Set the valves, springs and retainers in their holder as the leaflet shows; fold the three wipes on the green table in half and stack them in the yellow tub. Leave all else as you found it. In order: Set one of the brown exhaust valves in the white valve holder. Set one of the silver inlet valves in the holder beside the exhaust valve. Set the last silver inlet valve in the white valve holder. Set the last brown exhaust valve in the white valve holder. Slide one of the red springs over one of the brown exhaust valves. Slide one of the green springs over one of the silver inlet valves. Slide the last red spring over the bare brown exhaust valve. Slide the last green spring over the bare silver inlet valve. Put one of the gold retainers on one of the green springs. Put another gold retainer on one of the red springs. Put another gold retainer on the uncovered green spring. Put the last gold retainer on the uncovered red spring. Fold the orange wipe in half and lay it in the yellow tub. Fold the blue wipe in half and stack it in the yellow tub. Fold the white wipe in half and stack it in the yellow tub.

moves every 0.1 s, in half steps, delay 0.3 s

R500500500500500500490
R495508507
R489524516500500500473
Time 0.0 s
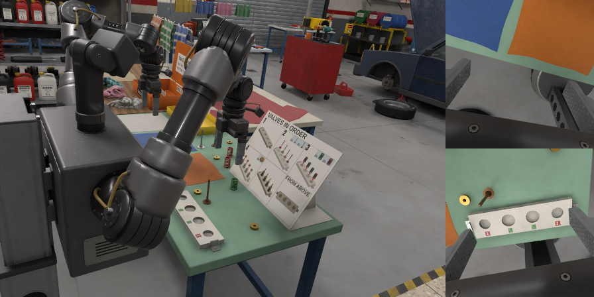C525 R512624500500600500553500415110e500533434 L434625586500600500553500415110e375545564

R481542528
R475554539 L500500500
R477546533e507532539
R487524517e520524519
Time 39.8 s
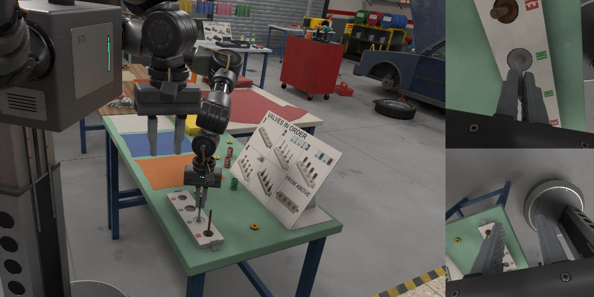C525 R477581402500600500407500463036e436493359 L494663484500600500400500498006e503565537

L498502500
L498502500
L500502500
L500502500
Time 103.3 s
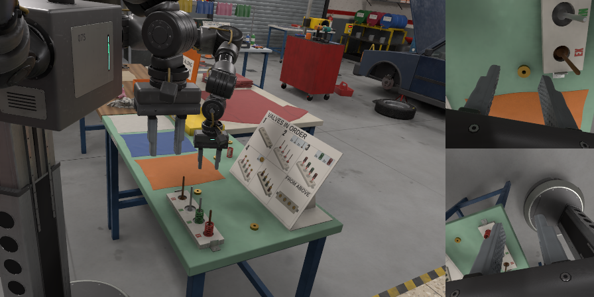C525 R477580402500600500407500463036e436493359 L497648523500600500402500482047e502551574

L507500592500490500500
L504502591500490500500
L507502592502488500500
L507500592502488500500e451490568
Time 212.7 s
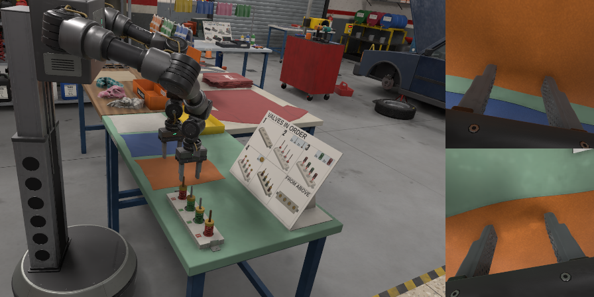C525 R480679551500600500413500451057e470568507 L456679595500600500413500451054e448575645

hold
hold
hold
R500502500 L500504500
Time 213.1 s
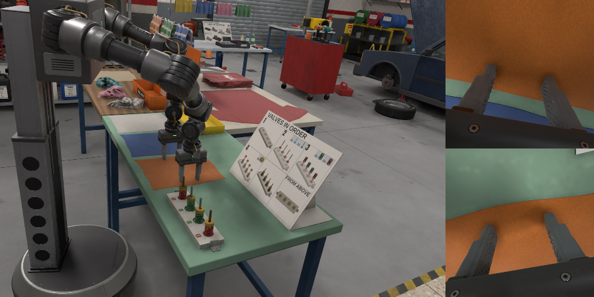C525 R480680551500600500413500451057e470568507 L456680595500600500413500451054e447576644

R500504500 L500506500
R498506500 L500506500
R498506500500500500497 L500506500
R498508500
hold
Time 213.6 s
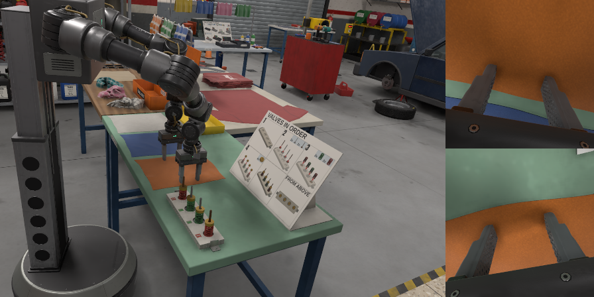C525 R480680551500600500413500451057e470569507 L456680595500600500413500451054e447576644

R500506500
hold
hold
R500506500500500500496 L500504500500500500496
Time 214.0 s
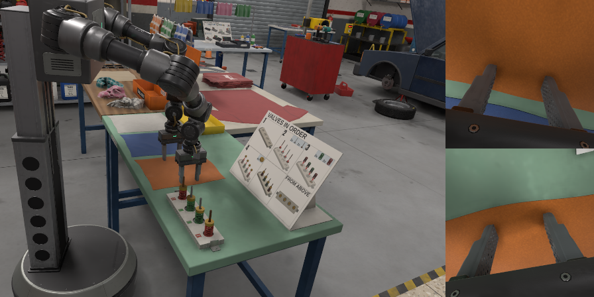C525 R480680551500600500413500451055e470569507 L456680595500600500413500451054e447576644

hold
hold
R500504500 L500506502
R500504500500500500493 L500506502500498500494
R500506500
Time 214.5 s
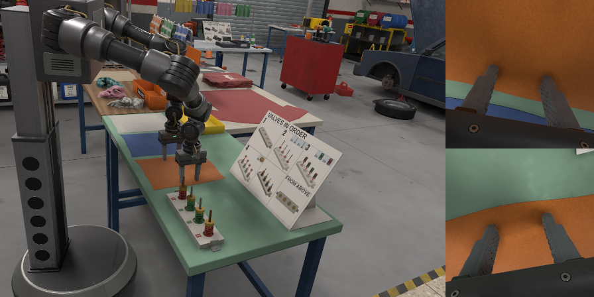C525 R480680551500600500413500451052e470569507 L456680595500600500413500451051e447576644

hold
hold
R500506500500500500494 L500504502500500500494
hold
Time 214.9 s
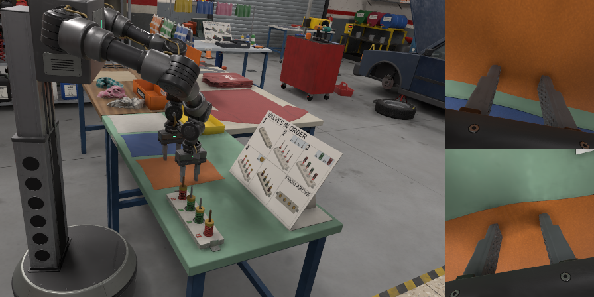C525 R480680551500600500413500451045e470569507 L456680595500600500413500451046e447577644

L502506502
hold
R502506500502500500493 L502506502500500500493
hold
hold
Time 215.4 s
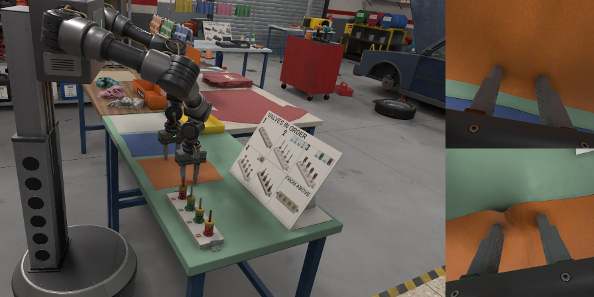C525 R480680551500600499413500451040e470569508 L456680595500600500413500451040e447577644

R502506502
R502506502500500500494 L500506500500500500494
hold
hold
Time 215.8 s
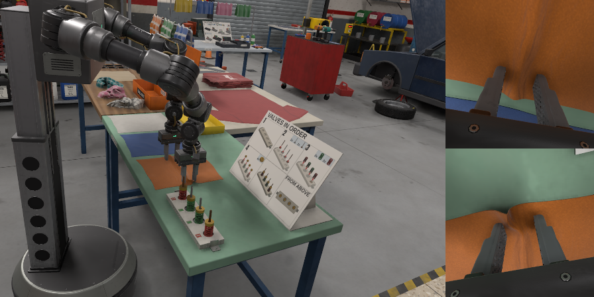C525 R480680551500600500413500451034e470569507 L456680595500600500413500451034e447577644

hold
R502506500500500500493 L500506502500500500494
hold
hold
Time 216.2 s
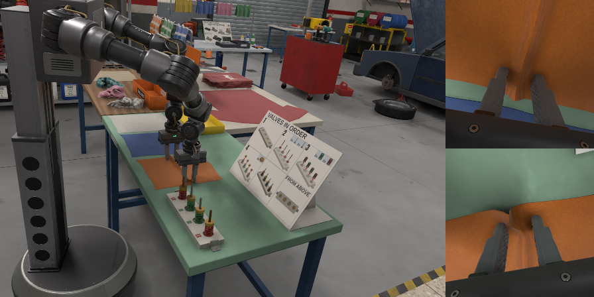C525 R480680551500600500413500451029e470569507 L456680595500600500413500451029e447577644

hold
R502504500502500500494 L502506502500500500493
hold
R502506500500500500500
hold
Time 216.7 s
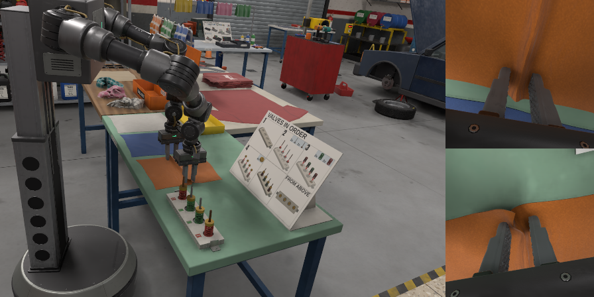C525 R480680551500600500413500451023e470569508 L456680595500600500413500451024e447577644

R502506500500500500494 L500506502500500500494
hold
R500506500
hold
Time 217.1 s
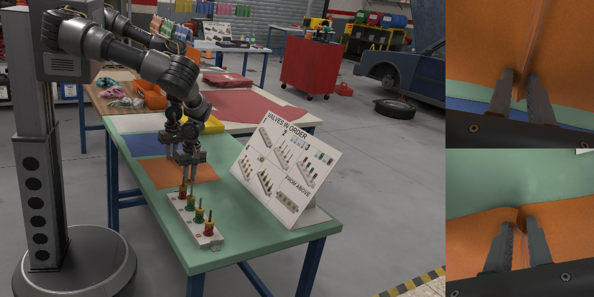C525 R480680551500600500413500451017e470569507 L456680595500600500413500451017e447577644

R500506500500500500495 L500506500500500500496
hold
hold
hold
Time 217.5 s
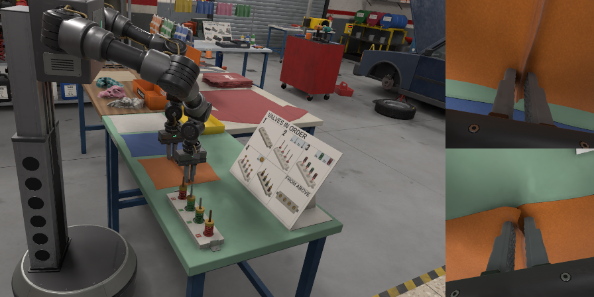C525 R480680551500600500413500451008e470569507 L456680595500600500413500451007e447577644

L500506502500500500495
hold
hold
hold
hold
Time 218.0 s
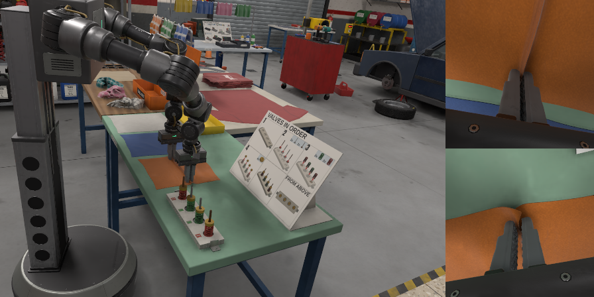C525 R480680551500600500413500451007e470569507 L456680595501600500413500451003e447577644

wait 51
R502504500 L500504502
R502500500 L500500502
R502494500 L500494502
R500488500 L500488500
R500484500500500500495 L500484500
R500484500 L500484500
R500484500 L500484500
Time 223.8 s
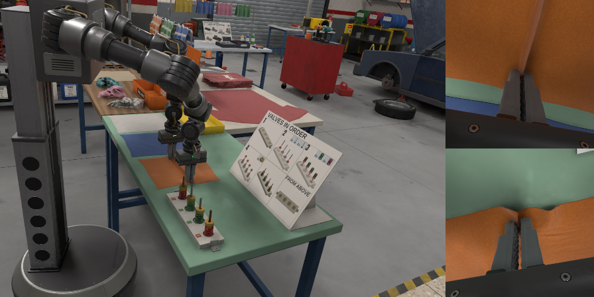C525 R480680551500600500413500451005e470568507 L456680595501600500413500451003e447576645

R500486500 L498486500
R500486500 L498486500
R500488500 L500488500
R500490500 L500490500
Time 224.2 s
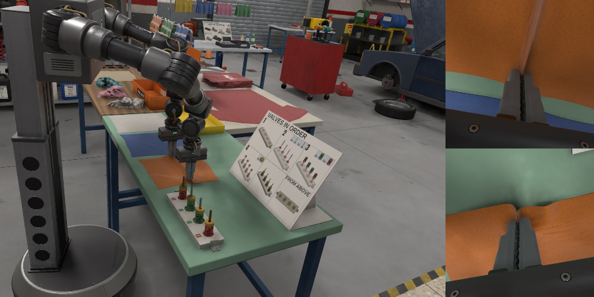C525 R480676551500600500413500451002e470566506 L456676595501600500413501451003e448574645

R500494500 L498494500
hold
hold
R500500500
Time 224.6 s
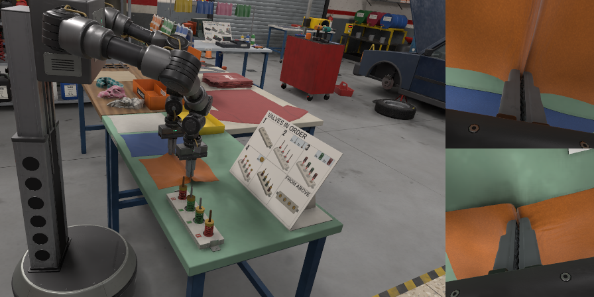C525 R480674551500600500413500451002e470564506 L456674595501600500413500451003e449573646

L500500500
hold
R500494500 L500494500
R500484500 L500484500
R500472500 L500470502
R500460500 L498460502
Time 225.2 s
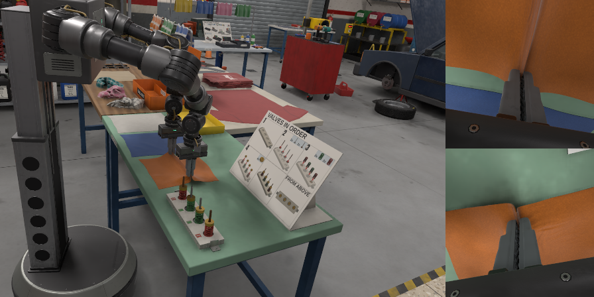C525 R480674551500600500413500451002e470564506 L456674595501600500413500451003e449572646

R500452500 L498454500
R500452500 L498452500
R500452500 L500452500e507462503
R500454498 L500454500e506460501
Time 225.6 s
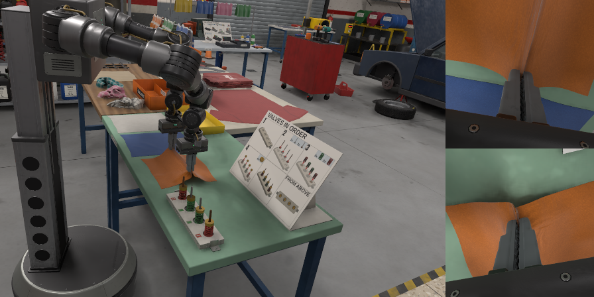C525 R481667551500600500413500451002e471560504 L456667595501600500413501451003e450569647

R500454500 L500454500
R500454500 L498454500
R500452500 L498452500
R500452500 L498452502
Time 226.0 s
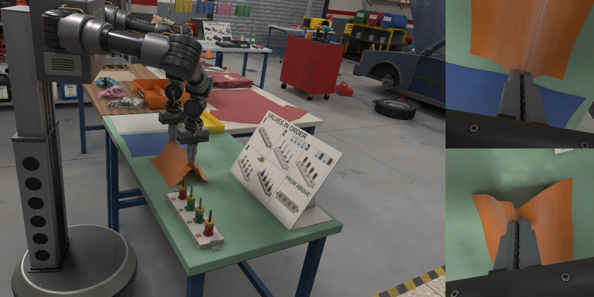C525 R480657551500600500413500451002e471553502 L456657595501600500413501451003e451561648

R500452500 L500452500
R500452500 L500452500
R500452500 L500454500e500446498
R498452500 L500452500e499436494
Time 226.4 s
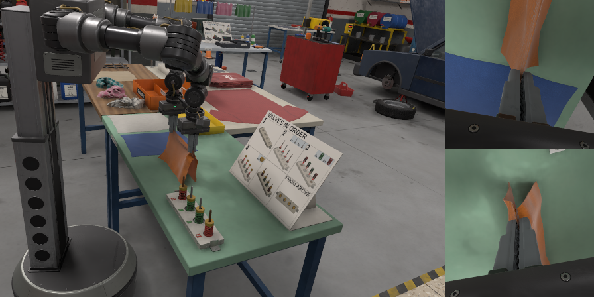C525 R481647551500600500413500451002e470546500 L456647595501600500413501451003e452554650

R500454500 L498454500
R500458500 L498458498e498462502
R500468500 L500466500e496458499
R500476500 L500474500e495460495
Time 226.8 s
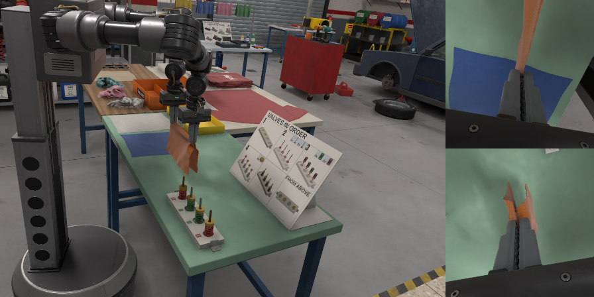C525 R480637551500600500413500451002e470539499 L456637595501600500413501451003e452544650

R500486498 L498486500e497478496
L500492500e498486498
Re500494502 Le498496500
hold
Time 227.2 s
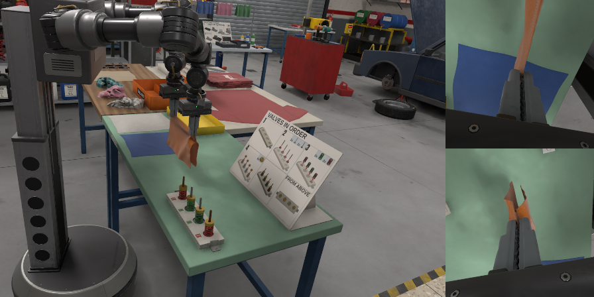C525 R480631551500600500413500451002e469535498 L456631595501600500413501451003e451536649

R500498502
hold
hold
hold
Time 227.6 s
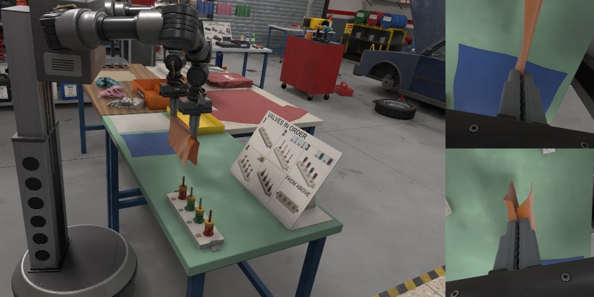C525 R481630551500600500413500451002e469533498 L456630595500600500413500451003e451534649

hold
hold
hold
hold
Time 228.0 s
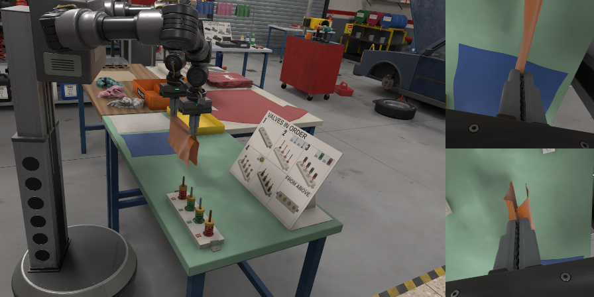C525 R480630551500600500413500451002e469533498 L456630595501600500413500451003e451535649

hold
hold
hold
hold
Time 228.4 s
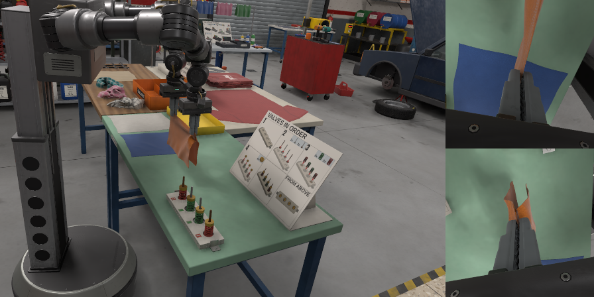C525 R480630551500600500413500451002e469533498 L456630595501600500413500451003e451535649

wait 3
B500500505
B500500515
B500500530
B500500543
R499500506 L499500506 B500500555
L499500506 B500500565
B500500572
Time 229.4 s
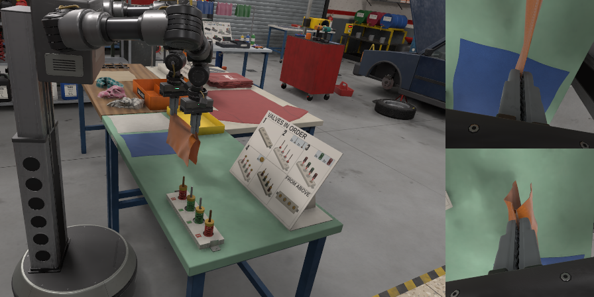C525 R482631556500600500415500447002e472533503 L455630598501600500415501447003e448535653

R500498502 B500500575
B500500577
B500500575
B500500571
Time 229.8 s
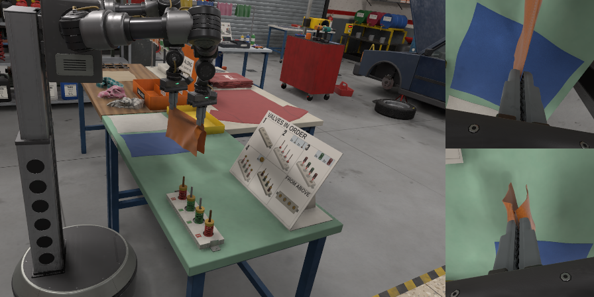C525 R485631581500600500426500433002e485533527 L452631618500600500426500433003e434535670

B500500564
B500500555
B500500544
R501500496 B500500531
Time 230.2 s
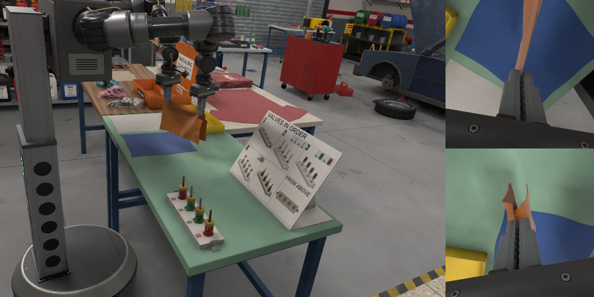C525 R483631611500600500442500418002e495533558 L442631640500600500443500418003e414535687

R501500496 B500500517
R501500494 L501500496
hold
hold
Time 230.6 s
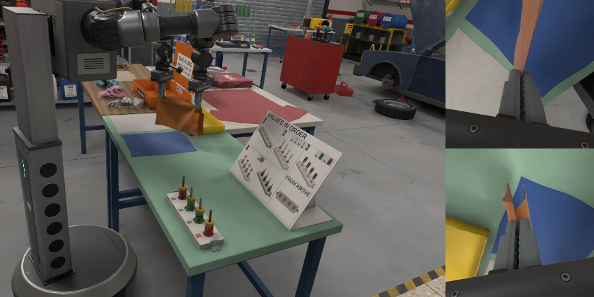C525 R478630629500600500454500411002e497533578 L434630652501600500454500411003e399535694

hold
hold
hold
hold
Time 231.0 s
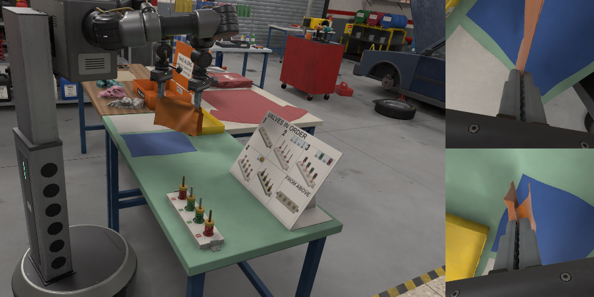C525 R478631629500600500455500411002e497533579 L433631652500600500455500411003e399535694

hold
hold
hold
hold
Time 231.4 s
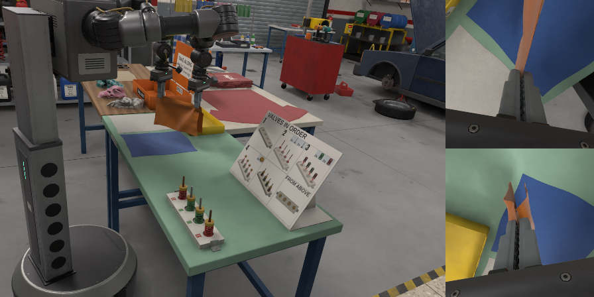C525 R478630629500600500455500411002e497533579 L433631652500600500455500411003e399535694

hold
hold
hold
hold
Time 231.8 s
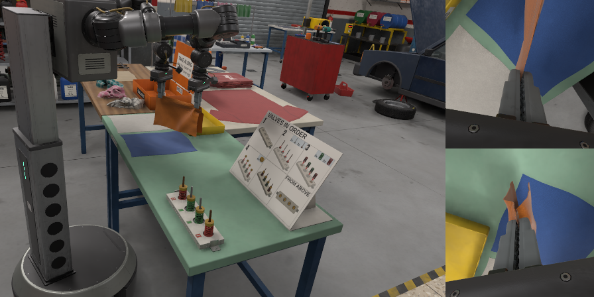C525 R478631629500600500455500411002e497533579 L433631652500600500455500411003e399535694

hold
hold
hold
hold
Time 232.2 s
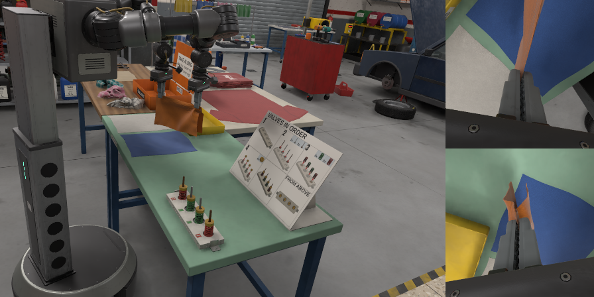C525 R478631629500600500455500411002e497533579 L433631652500600500455500411003e399535694

hold
hold
hold
hold
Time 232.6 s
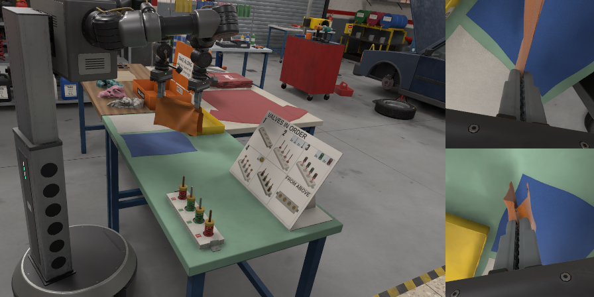C525 R478631629500600500455500411002e497533579 L433631652500600500455500411003e399535694

R502498510502502498500 L504500513502502498500
R506498521503506495500 L512500530504506497500
R510498535507508495500 L517500548507508495500
R514498542509510492500 L521502559509510492500
R514496546509512492500 L524502565509512492500
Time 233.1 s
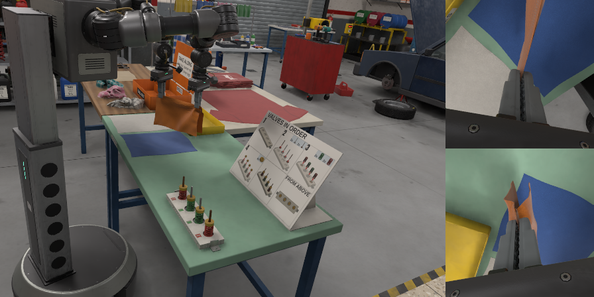C525 R478630630501600501454501411002e497533579 L434631653501600501454502411003e398535695

R514496546508512490500 L524500565509512492500
R513496547508512490500 L524498563508512490500
R513496547508512490500 L524500565508512490500e483488519
R513496547509510492500 L524500565509512492500e485490517
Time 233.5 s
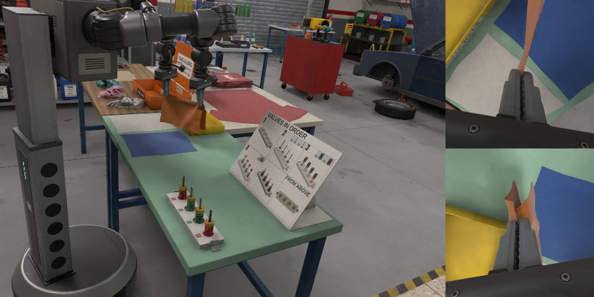C525 R481630639506600506447508415002e496534583 L439631665506600506448508415003e396534698

R514496546509510492500 L526500564509510492500e487498517
R514498546509512492500 L528498564509512492500e487498517
R513498547508512490500 L526500564509512492500
R511500547508512490500 L526498562508512490500
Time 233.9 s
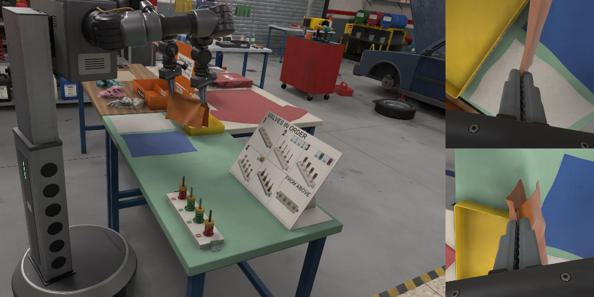C525 R484629649512599511441516421002e494534589 L444631679513599511441516421003e393532702

R513498548508512490500 L524498565510512490500
R513498548509512492500 L526498564511512492500
R513498547509512492500 L526498562509510492500
R512498545509512492500 L528498562509510492500
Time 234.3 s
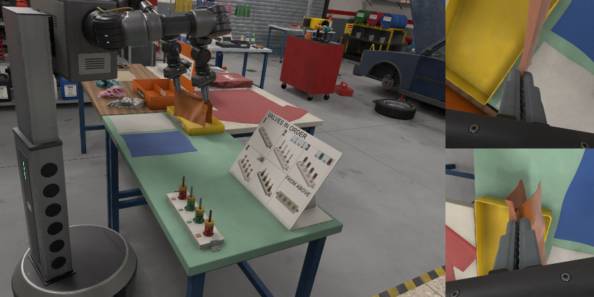C525 R486629658519597515436524427002e491535595 L449631692520597515436525427003e390532706

R513498547508512490500 L526498562508512490500e488498512
R511498549510512490500 L526498562509512492500e490506512
R511500547508512490500 L525496560509512492500e485520519
R511500547509512492500 L526496562509512492500
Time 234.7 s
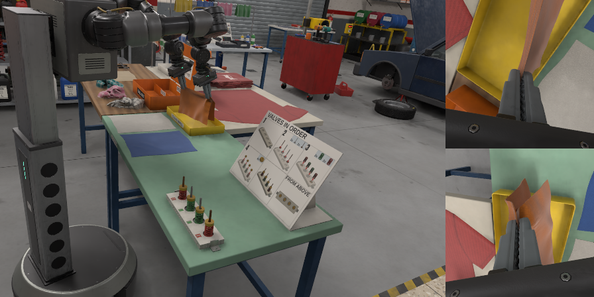C525 R489629668526595519431532434002e487537602 L455631705526594520432532434003e387533709

R513500547509512492500 L526498562508512490500
R513500548508512490500 L528496562508512490500
R511500547508512490500 L527496560509512492500
R511500547508512490500 L527496560511510492500e490526512
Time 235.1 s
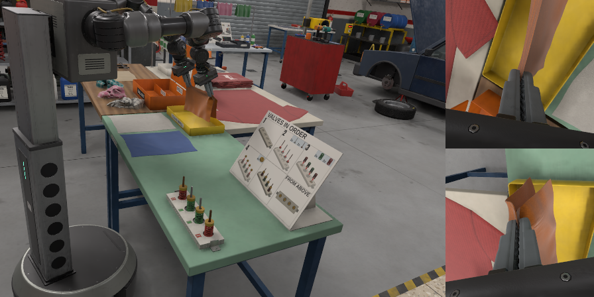C525 R491629678533592522428540443002e482539609 L460630718533592522428540443003e385536712

R511500547508512490500 L527496560511510492500
R510502545509510492500 L525496557509510492500
R509502541507508493500 L521496551507510493500
R507500529505508495500 L517496538505508493500
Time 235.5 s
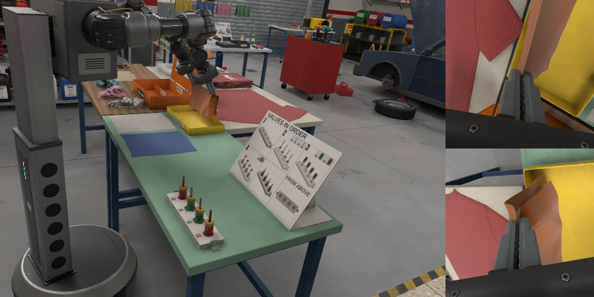C525 R494629688541588524426547451002e476542616 L466629730540588525427547451003e383540714

R504500520503506495500 L513498524503504495500
L506498511504502497500
R502500502 L503498504
hold
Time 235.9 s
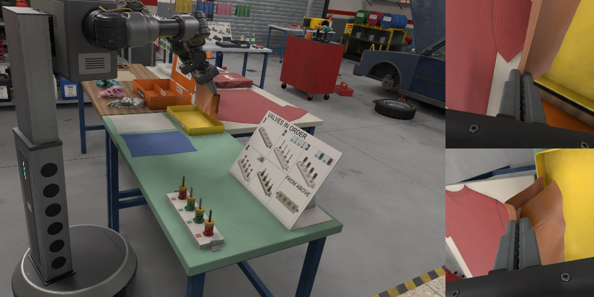C525 R495629696545585525426552458002e470545623 L471629740546585525426553458003e382543715

hold
hold
hold
hold
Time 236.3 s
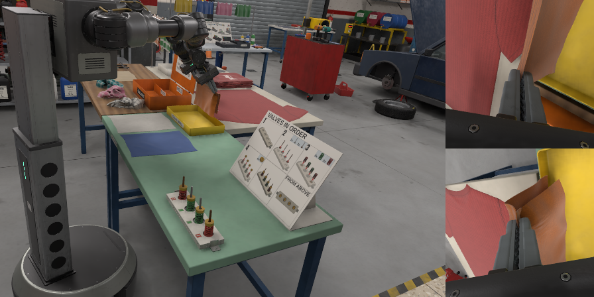C525 R495629697546585526426553459002e468545624 L471629741547584526426554459003e383544715

hold
hold
hold
hold
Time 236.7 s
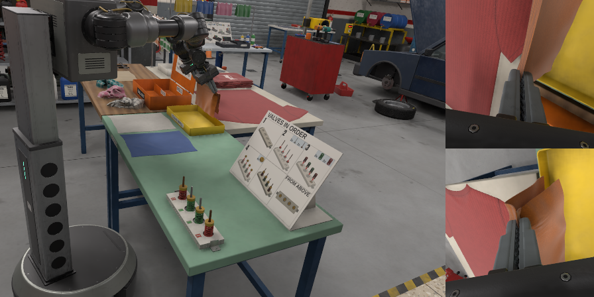C525 R495629697546585526426553459002e468545624 L471629741547584526426554459003e383544715

hold
hold
hold
hold
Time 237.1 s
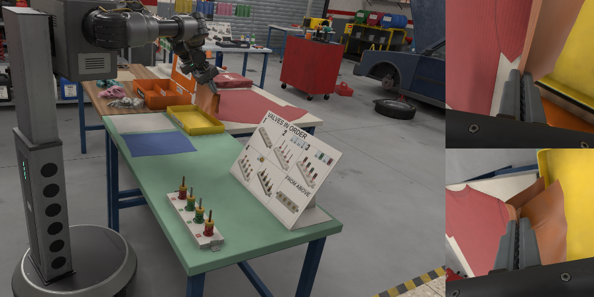C525 R495629697546585526426553459002e469545624 L471629741547584526426554459003e383544715

hold
hold
hold
hold
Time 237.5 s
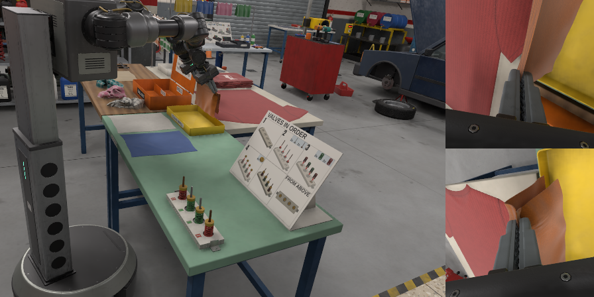C525 R495629697546585526426553459002e469545624 L471629741547584526426554459003e383544715

hold
hold
hold
hold
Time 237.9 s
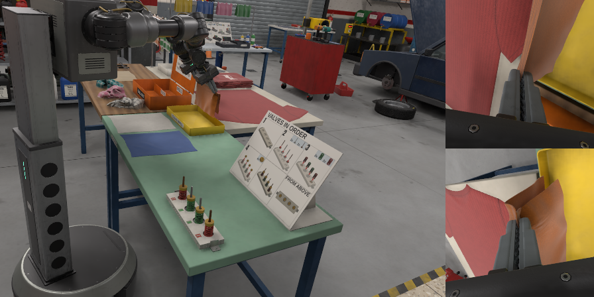C525 R495629697546585526426553459002e469545624 L471629741547584526426554459003e383544715

hold
hold
hold
hold
R502504500 L500504502
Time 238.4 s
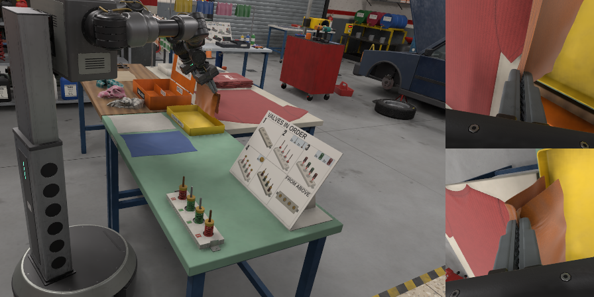C525 R495629697546585526426553459002e469545624 L471629741547584526426554459003e383544715

R502510502 L502512502
R505518503 L505518503
R509522503 L507522505
R509524503 L507524505
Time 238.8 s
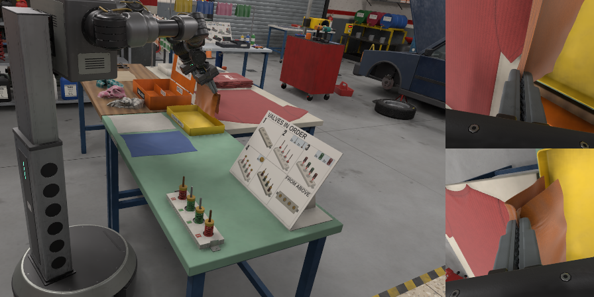C525 R496630697546585526426553459002e468546624 L471629741547584526426554459003e383544715

R509524503 L507524503
R507524503 L507522505
R507522505 L507524505
R507522503 L507522505500500500500
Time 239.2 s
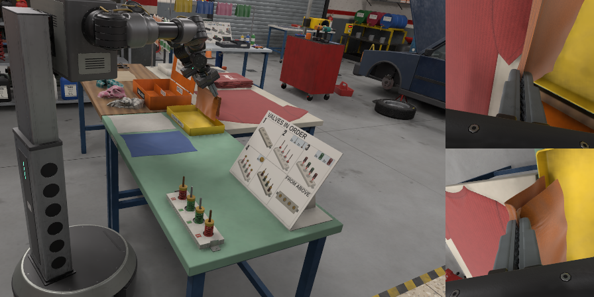C525 R497635698546585525426553459002e468549625 L473634742547584526426554459003e384548714

R509524503 L507524505
R509524503 L507524505
R507524503 L507522503
R500520500 L500520500
